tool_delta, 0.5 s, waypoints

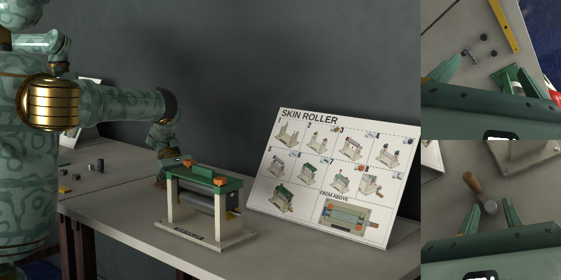R -68 522 1524, 42 67 -61, -83 0 -56, 44. L -478 314 1767, 1 100 -1, -100 1 1, 110. Base. Camera 547, 0 23 97, 100 1 0

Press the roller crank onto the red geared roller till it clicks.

R496500507500500500500 L500500500 B500500500
